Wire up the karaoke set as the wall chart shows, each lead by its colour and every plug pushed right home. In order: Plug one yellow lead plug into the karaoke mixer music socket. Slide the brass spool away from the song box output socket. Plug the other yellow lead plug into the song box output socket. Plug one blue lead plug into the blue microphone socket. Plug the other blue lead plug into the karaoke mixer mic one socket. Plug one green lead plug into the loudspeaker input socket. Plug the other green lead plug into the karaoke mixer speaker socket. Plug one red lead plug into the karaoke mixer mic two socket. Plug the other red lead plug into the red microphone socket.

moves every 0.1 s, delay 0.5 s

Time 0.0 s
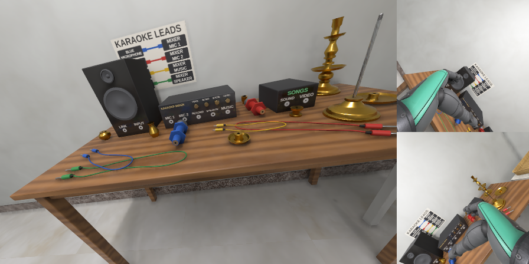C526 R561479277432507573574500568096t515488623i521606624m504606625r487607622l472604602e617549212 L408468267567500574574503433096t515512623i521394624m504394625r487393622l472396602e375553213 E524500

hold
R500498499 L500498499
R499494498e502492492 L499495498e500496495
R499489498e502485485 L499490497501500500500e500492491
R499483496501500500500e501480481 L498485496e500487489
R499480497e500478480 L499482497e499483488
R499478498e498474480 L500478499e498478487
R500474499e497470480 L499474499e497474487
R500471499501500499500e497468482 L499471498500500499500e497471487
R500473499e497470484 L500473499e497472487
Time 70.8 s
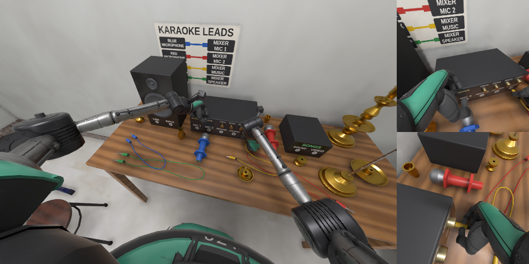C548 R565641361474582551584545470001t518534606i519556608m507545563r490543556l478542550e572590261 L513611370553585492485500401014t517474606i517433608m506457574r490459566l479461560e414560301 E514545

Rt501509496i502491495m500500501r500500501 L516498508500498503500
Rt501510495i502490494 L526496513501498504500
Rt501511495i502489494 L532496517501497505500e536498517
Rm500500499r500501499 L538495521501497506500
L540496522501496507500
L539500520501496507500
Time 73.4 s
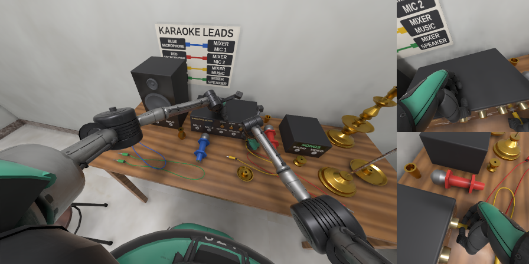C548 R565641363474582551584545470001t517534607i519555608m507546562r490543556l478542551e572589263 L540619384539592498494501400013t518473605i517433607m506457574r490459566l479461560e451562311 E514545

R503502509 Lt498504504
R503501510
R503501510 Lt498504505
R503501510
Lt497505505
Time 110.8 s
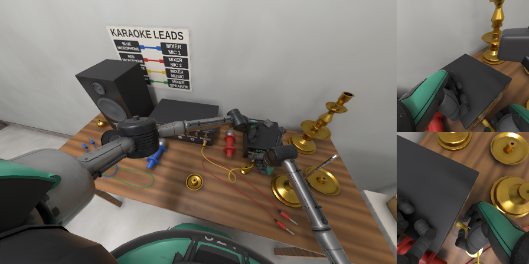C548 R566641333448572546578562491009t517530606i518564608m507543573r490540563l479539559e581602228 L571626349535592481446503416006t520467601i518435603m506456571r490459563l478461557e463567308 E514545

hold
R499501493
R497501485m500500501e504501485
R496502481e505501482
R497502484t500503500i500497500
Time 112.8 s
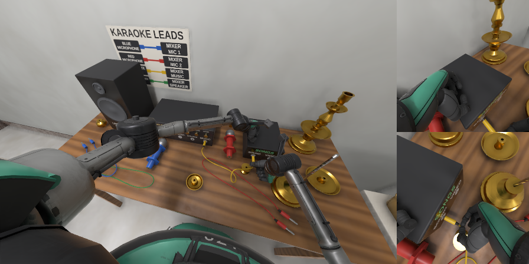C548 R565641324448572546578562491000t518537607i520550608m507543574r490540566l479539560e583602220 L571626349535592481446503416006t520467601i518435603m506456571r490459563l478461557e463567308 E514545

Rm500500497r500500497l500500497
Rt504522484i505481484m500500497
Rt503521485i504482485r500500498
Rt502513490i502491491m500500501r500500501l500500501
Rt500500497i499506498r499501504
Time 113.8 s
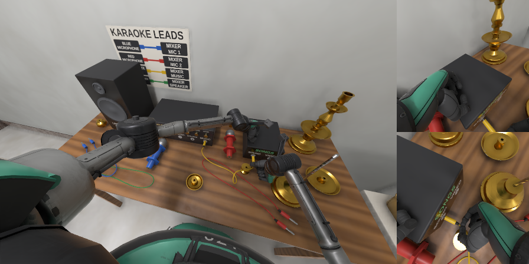C548 R565641324448572547578562491000t518539606i520549606m507543569r490540562l479539555e583602220 L571626349535592481446503416006t520467601i518435603m506456571r490459563l478461557e463567308 E514545

Ri500499500l500499501
R501502503
R501502505
R501501507
R502501508
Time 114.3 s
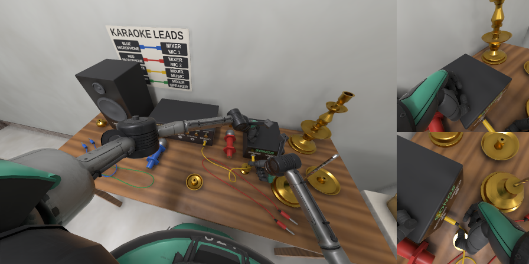C548 R565641324448572546578562491010t518529607i518565608m506543572r490540566l479540559e583602220 L571626349535592481446503416006t520467601i518435603m506456571r490459563l478461557e463567308 E514545

R502501508
R502502507
hold
hold
R501501502i500499500
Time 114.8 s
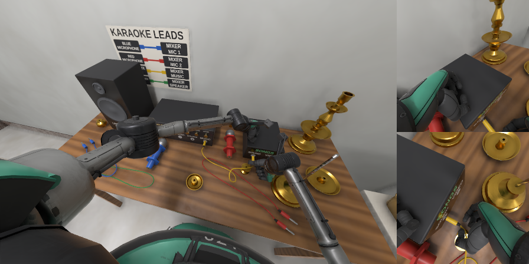C548 R565641325448572546578562491009t518530607i518564608m506543574r490540566l478539559e583602221 L571626349535592481446503416006t520467601i518435603m506456571r490459563l478461557e463567308 E514545

Rt500504500i500495500
hold
Rt500504500i501495500
Ri501495500
Rt500502500i501495500
Rt500502500i500495500
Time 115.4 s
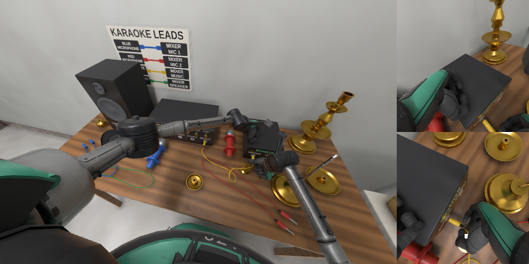C548 R565641327448572546578562491007t518531607i518563608m506543574r490540566l478539559e582602223 L571626349535592481446503416006t520467601i518435603m506456571r490459563l478461557e463567308 E514545

Rt500503500i500495500
Rt500503500i500497500
Rt500504499i500500499
Rt501506496i502493496r500500499
Rt501508495i502490494m500500498r500500497l501500498
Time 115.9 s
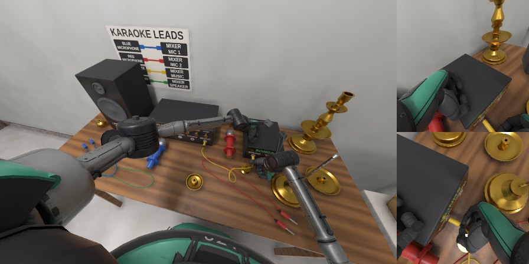C548 R565641327448572546578562491000t518535607i519555608m506543574r490540566l478539559e582602223 L571626349535592481446503416006t520467601i518435603m506456571r490459563l478461557e463567308 E514545

Rt501506496i501491495m500500497
Rt500507496i500490495m500500497r500500497l501500497
Ri501490494m500500497
R501501502t501508495i502490494r499501498l500501498
Rt501509495i502489493m500501498
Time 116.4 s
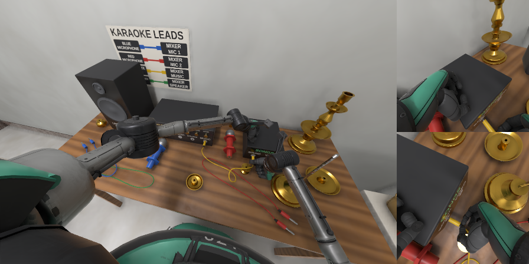C548 R565641327448572546578562491000t518537606i520554609m506543574r490540565l479539559e582602223 L571626349535592481446503416006t520467601i518435603m506456571r490459563l478461557e463567308 E514545

Rt500510495i500488492m500501498r500501498l500501499
Rt501511495i502488492l500500499
Rt502511494i503488492m500500498r500501498l500500498
Rt501510494m500500497r500501497
Rm500500498r500500498
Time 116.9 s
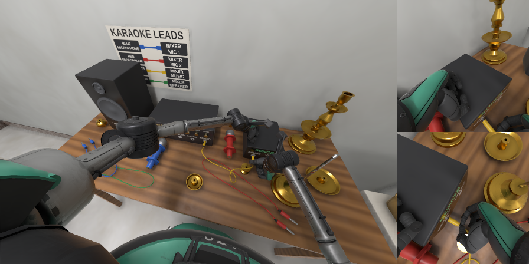C548 R565641327448572546578562491000t518537606i521553609m506543569r490541562l479540556e582602223 L571626349535592481446503416006t520467601i518435603m506456571r490459563l478461557e463567308 E514545

Rt501508496i502491494
Rt501503498i501499497m500500502r500500502l500500502
Rt500498500i499506499m500499508r500499507l500499504
Rt500496500i499507499l500499503
Ri499507500m500500505
Ri500503500m500500502r500500502l501500502
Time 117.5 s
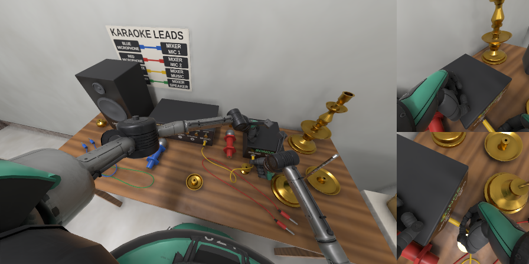C548 R565641327448572546578562491000t518537606i519553609m506544566r490542558l478540553e582602223 L571626349535592481446503416006t520467601i518435603m506456571r490459563l478461557e463567308 E514545

Rm500500501
Ri500499500
R500502502l500500501
R499504502t500501500i500499500l500500501
Rt500505500i501495500
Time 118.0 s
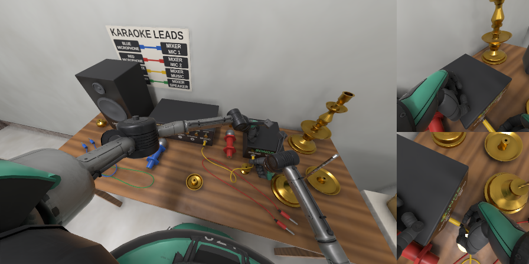C548 R565641327448572547578562491003t518534606i518561608m506543573r490541565l478539557e582602223 L571626349535592481446503416006t520467601i518435603m506456571r490459563l478461557e463567308 E514545

hold
Ri500495500
Ri499500499
Rt500499500i500500499
Rt501503497i502493496m500500499r500500499
Rt502512493i503485492m500500497r500500497l500500498
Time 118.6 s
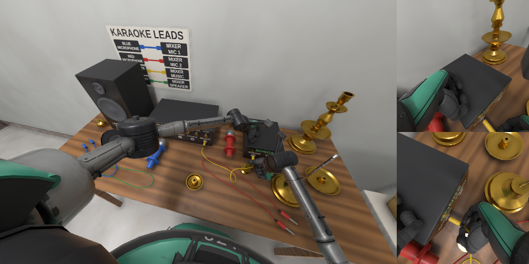C548 R564641327448572546578562491000t517537606i519557608m506543574r490541566l479539559e582602223 L571626349535592481446503416006t520467601i518435603m506456571r490459563l478461557e463567308 E514545

Rt503519487i504480486
Rt503520487i504481486m500500497r500500497l501500497
Ri504482487m500500497r500500497
Rt503519488m500500497l501501498
Ri504482487m500500497r500500497l500500498
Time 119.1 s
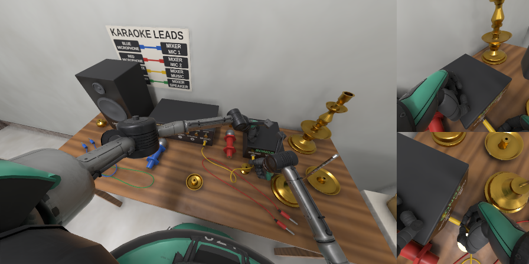C548 R564641327448572546578562491000t518537605i519555607m506543573r490541565l479539559e582602223 L571626349535592481446503416006t520467601i518435603m506456571r490459563l478461557e463567308 E514545

Rm500500497l500500498
Ri504481487m500500497r499500497l500500498
hold
Rt503519488m500501497r500501498l500501498
hold
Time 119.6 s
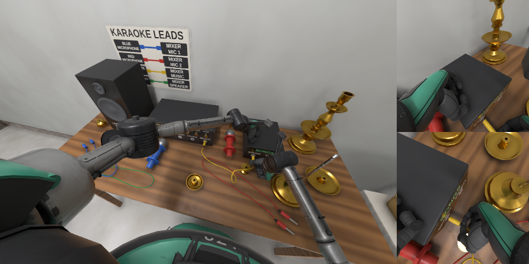C548 R564641327448572547578562491000t517539605i519553607m507543568r491540561l479540555e582602223 L571626349535592481446503416006t520467601i518435603m506456571r490459563l478461557e463567308 E514545

R501501504
R502502506t503520487i504481486m500501499r499501499l500501499 L496525496
R502501508 L496525495
R503501510 L496525494
R503500512t504520487r500502499 L496525494t497506505i499499504
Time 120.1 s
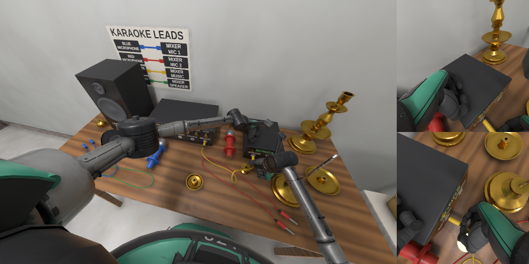C548 R564641327448572547578562491000t517539605i519553607m507544564r490541558l479540552e582602223 L571626349535592481446503416006t520467601i518435603m506456571r490459563l478461557e463567308 E514545

R503500513 L496525493t497505504i499501503m500500498r499500499l501499499
R503500514 L496525493t498505504i500502503m500500497r499500497l501499498
R503499515 Lm500500497
R503499515 L496525495t498507504m500500497r500500497l500500498
Li499500504r500499498
